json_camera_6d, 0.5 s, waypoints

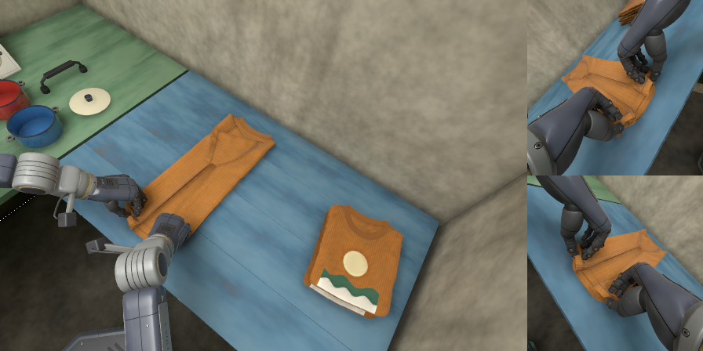R -242 158 740, -20 48 85, 17 -84 51, 8, tips 15 34 125, 21 58 126, 4 56 125, -13 52 122, -28 52 110. L -337 94 768, -4 60 80, -90 33 -29, 6, tips 15 -34 125, 21 -54 126, 4 -56 125, -12 -53 122, -28 -54 109. Base. Camera 1531, 11 -53 -84
{"right": {"position": [-0.242, 0.158, 0.740], "rotation": [-0.964, -0.250, -0.089, 0.171, -0.841, 0.512], "gripper": 0.008, "thumb": [0.015, 0.034, 0.125], "index": [0.021, 0.058, 0.126], "middle": [0.004, 0.056, 0.125], "ring": [-0.013, 0.052, 0.122], "little": [-0.028, 0.052, 0.110]}, "left": {"position": [-0.337, 0.094, 0.768], "rotation": [0.439, 0.728, -0.526, -0.898, 0.331, -0.290], "gripper": 0.006, "thumb": [0.015, -0.034, 0.125], "index": [0.021, -0.054, 0.126], "middle": [0.004, -0.056, 0.125], "ring": [-0.012, -0.053, 0.122], "little": [-0.028, -0.054, 0.109]}, "base": [0.000, 0.000, 0.000]}

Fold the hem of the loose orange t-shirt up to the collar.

{"right": {"position": [-0.239, 0.159, 0.743], "rotation": [-0.964, -0.253, -0.086, 0.174, -0.838, 0.518], "gripper": 0.000, "thumb": [0.015, 0.038, 0.125], "index": [0.021, 0.047, 0.124], "middle": [0.004, 0.051, 0.125], "ring": [-0.013, 0.047, 0.121], "little": [-0.027, 0.050, 0.110]}, "left": {"position": [-0.336, 0.093, 0.771], "rotation": [0.441, 0.728, -0.525, -0.897, 0.331, -0.294], "gripper": 0.000, "thumb": [0.015, -0.039, 0.125], "index": [0.021, -0.047, 0.124], "middle": [0.004, -0.048, 0.126], "ring": [-0.012, -0.047, 0.122], "little": [-0.028, -0.049, 0.109]}, "base": [0.000, 0.000, 0.000]}
